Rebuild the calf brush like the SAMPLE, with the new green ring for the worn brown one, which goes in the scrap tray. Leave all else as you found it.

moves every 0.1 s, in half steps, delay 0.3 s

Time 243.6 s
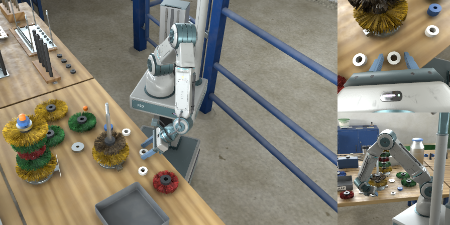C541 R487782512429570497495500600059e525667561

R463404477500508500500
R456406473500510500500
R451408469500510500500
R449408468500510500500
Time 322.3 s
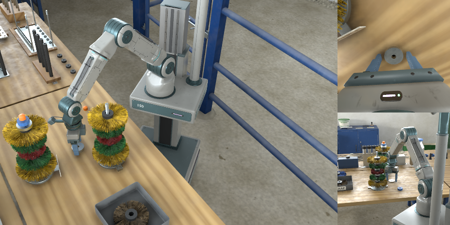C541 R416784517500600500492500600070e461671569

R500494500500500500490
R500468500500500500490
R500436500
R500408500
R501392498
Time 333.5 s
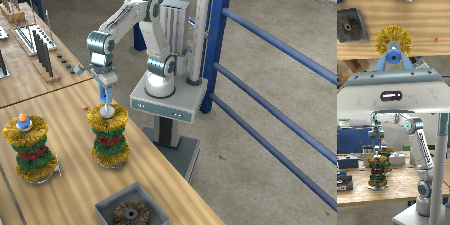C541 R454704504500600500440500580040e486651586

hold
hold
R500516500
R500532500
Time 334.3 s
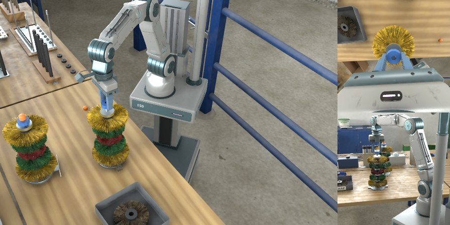C541 R454712504500600500440500580040e486651586

R498502499501616503500
R498502499501620503500
R498502499501620503500
R498502499502620501500e518500491
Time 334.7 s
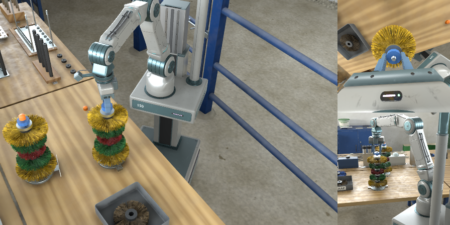C541 R454714505501600500480500598040e487651586

R498502499504622501500
R498502499504622501500
R498502499504620501500
R498502499504620501500
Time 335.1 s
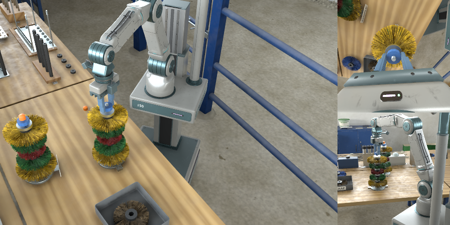C541 R454714505501600499562501578040e489651585

R498502499504620499500
R498502499503620499500
R498502499503620499500
R498502499503620499500
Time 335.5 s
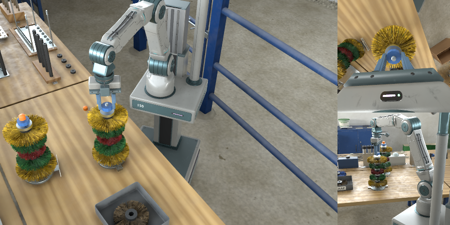C541 R454714505500600499600500502040e492651584

R498502499503620499500
R498502499502622501500
R498502499502622501500
R498502499502620501500
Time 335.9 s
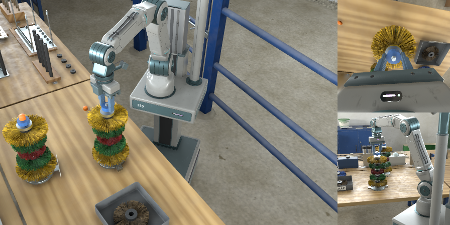C541 R454714505500600499566500425040e495651583

R498502499502620501500
R498502499502620501500
R498502499502620501500
R498502499502620501500
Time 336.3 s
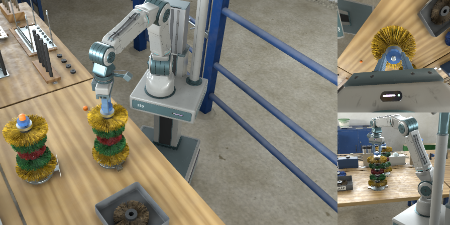C541 R454714505500600499485499401040e497652581

R498502499502620501500
R498502499503612499500e521508482
R498502499503572499500
R498502499503528499500
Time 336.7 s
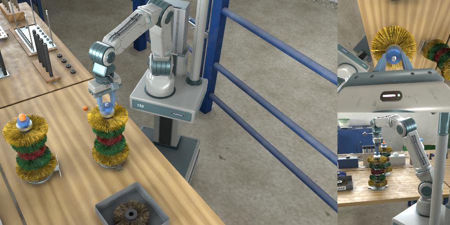C541 R454714504500600499415499448040e500652580

hold
hold
R500500500500500500500
hold
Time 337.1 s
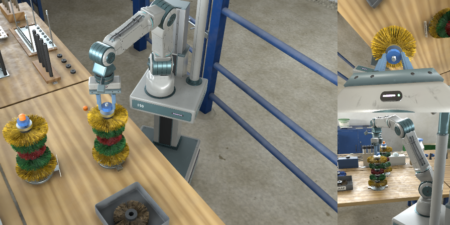C541 R454714504499600499401499488040e503653578

hold
hold
R498500499503452499513
R498502499501402498500
R498502499501380498500
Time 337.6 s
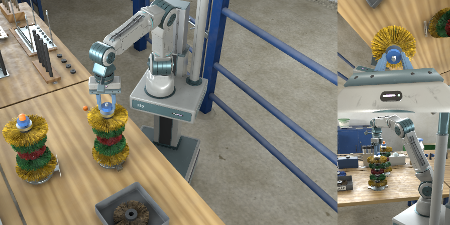C541 R454714504499600499401499489040e503653578

R499500502500380500500
R502498501498380499500
R500498500499380497500
R499500502501380498500
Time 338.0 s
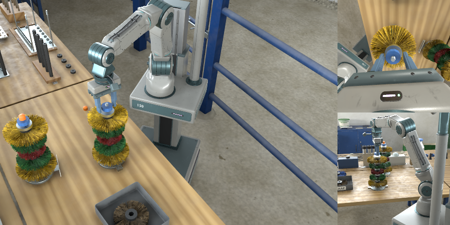C541 R454715504500600500429500430053e500653579

R500500500500380500500
R500500500498380499500
R500498500498380499500
R500500500501380498500
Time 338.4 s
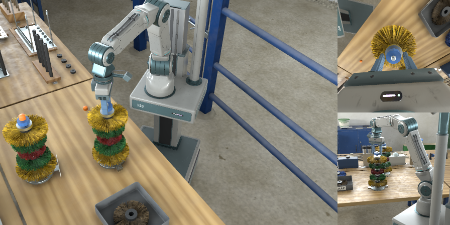C541 R454715504500600500508500400053e497652581

R500500500500380500500
R500500500500380500500
R500498500499380497500
R500500500499380497500
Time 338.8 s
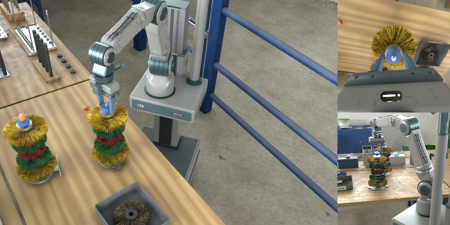C541 R454714504500600500581500442053e494651582

R500502500498380499500
R500500500500380500500
R500498500500380500500
R500500500498380499500
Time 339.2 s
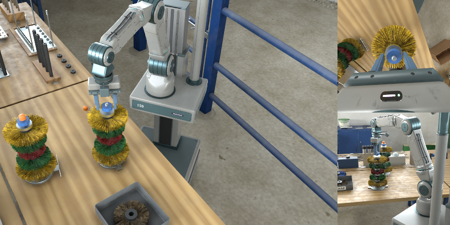C541 R454714504501600500597500525053e491651583

R499500502498380499500
R499500502500380500500
R500500500500380500500
R500500500499380497500e495500503
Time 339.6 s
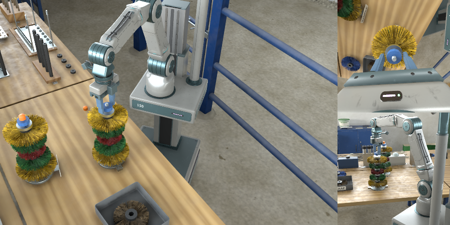C541 R454714504500600500543500590053e489651585

R500498500499388497500
R501500498500428500500
R500500500500472500500
hold
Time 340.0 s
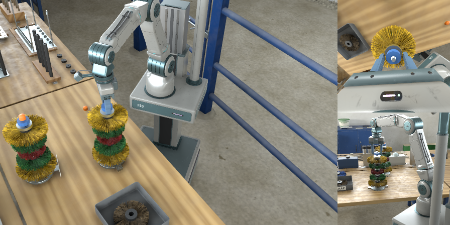C541 R454714505500600500459500591053e487651585

hold
R500500500500502500460
R502500501500508500460
R502500501500548500460
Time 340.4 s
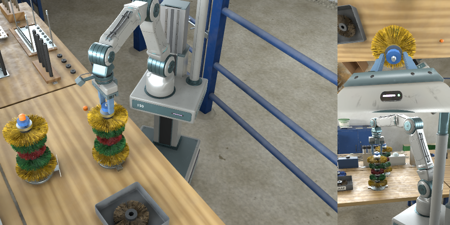C541 R454714504500600500440500580053e486651586

R502500501499592502490
R502500501501616503490
R502500501502620501490
R502500501502620501500
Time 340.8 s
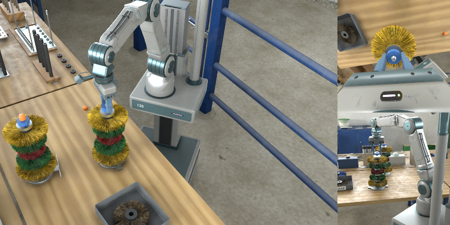C541 R454714504500600500460500592039e487651585

R502500501502620501500
R502500501502620501500
R502500501504622501500
R500500500504622501500
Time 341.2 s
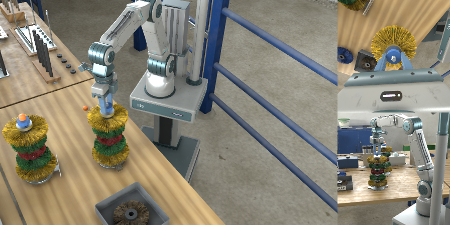C541 R454714505500600499544500590039e489651585

R500500500504620499500
R500500500503620499500
R501500498502620501500
R501500498503620499500
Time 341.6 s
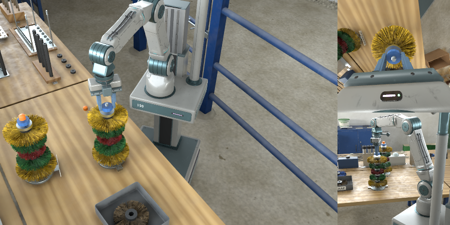C541 R454714505500600499597500523039e492651584

R501500498503620499500
R500500500503620499500
R500500500502620501500
R500500500502620501500
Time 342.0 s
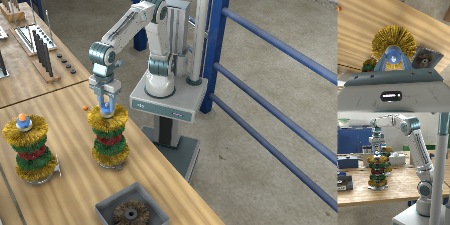C541 R454714505500600499581500441039e494651583

R500500500503622499500
R500500500503622499500
R500500500503620499500e520506485
R500500500503620499500
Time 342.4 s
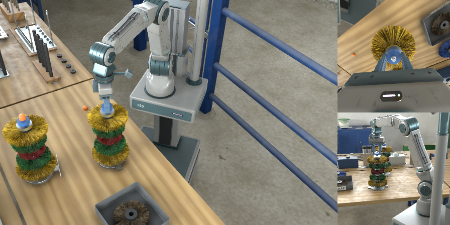C541 R454714505500600499507499400039e496651582

R500500500503620499500
R499500502503620499500
R499500502503612499500
R499500502503572499500
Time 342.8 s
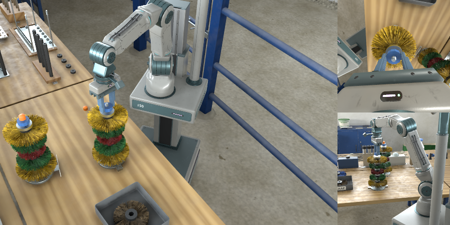C541 R454715504499600499428499431039e500652580

R499500502503528499500
hold
hold
R499500502503452499513
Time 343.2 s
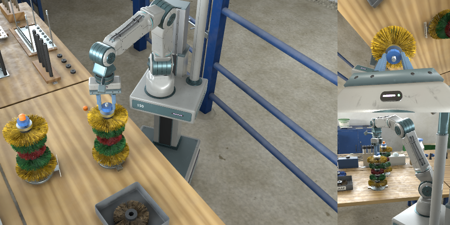C541 R454715504499600499401499488039e503653578

R499500502501404498500
R500500500501382498500
R500500500501380498500
R502500501501378498500
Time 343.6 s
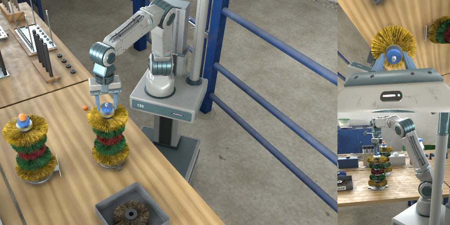C541 R454715505499600500406499467052e502653578

R500500500500380500500
R500500500498380499500
R500500500499380497500
R499500502501380498500
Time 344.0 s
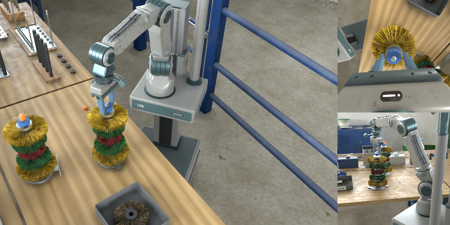C541 R454715505500600500465500406052e499652580

R500498500500380500500
R502498501498380499500
R500500500498380499500
R500502500500380500500
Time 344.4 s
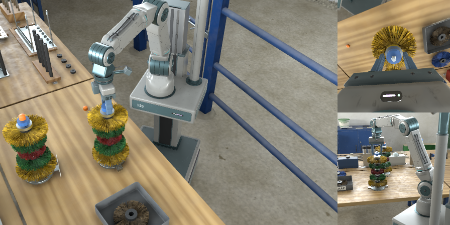C541 R454715505500600500549500413052e496651582

R500500500500380500500
R500500500501380498500
R500500500499380497500
R500500500498380499500
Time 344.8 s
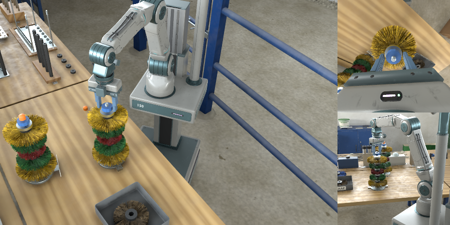C541 R454715505500600500598500482052e493651583

R499500502498380499500
R500500500500380500500
R498500499500380500500
R500500500500380500500
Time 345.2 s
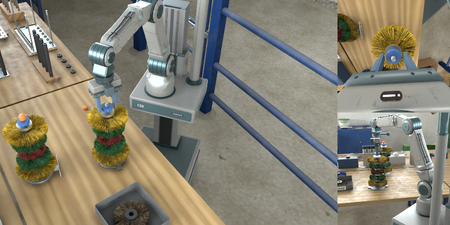C541 R454715505500600500577500563052e490651584

R502498501499380497500e495500503
R500500500499380497500
R500500500498388499500
R499500502500428500500
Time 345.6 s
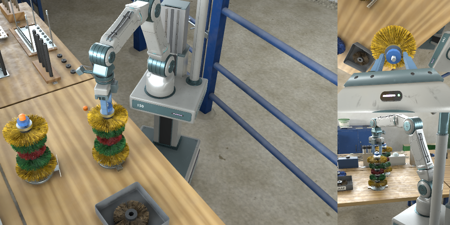C541 R454715505500600500501500600052e488651585

R500500500500472500500
hold
R500500500
R500500500500500500460
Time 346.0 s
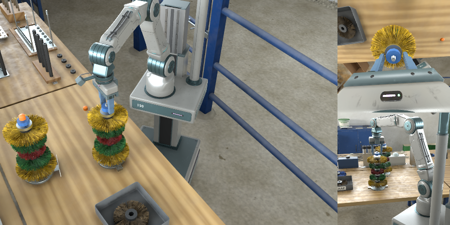C541 R454715505500600500441500581052e487651586

R500500500500500500460
R500500500500500500460
R500500500500500500490
R500500500500508500490
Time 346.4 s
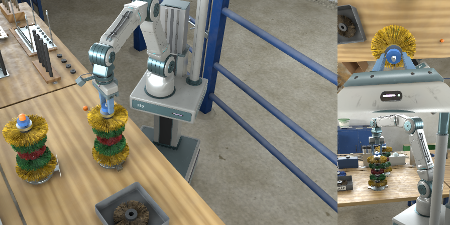C541 R454715505500600500440500580040e486651586

R500500500500550500490
R500500500500594500500
R500500500502616501500
R500500500502618501500
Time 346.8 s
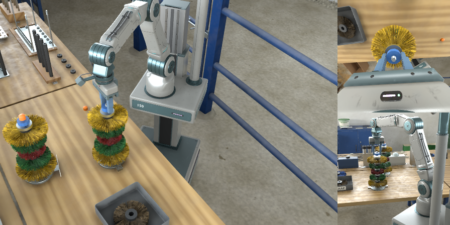C541 R454715505500600500445500583040e487651586

R500500500502620501500
R500500500502620501500
R500500500504620501500
R500500500504620501500
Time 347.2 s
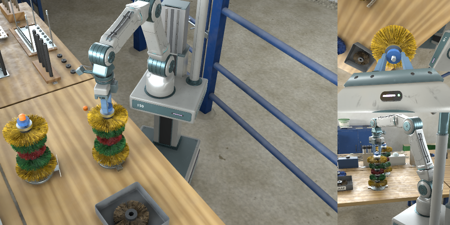C541 R454715505501600499524500597040e488651585

R500500500502620501500
R500500500502620501500
R500500500502622501500
R500500500502622501500
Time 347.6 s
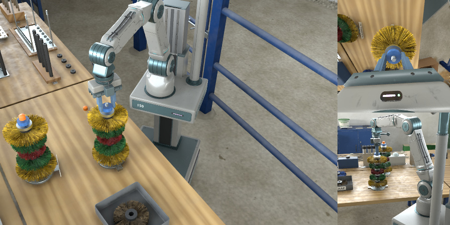C541 R454715504500600499590500544040e491651584

R500500500502620501500
R500500500502620501500
R500500500502620501500
R500500500502620501500
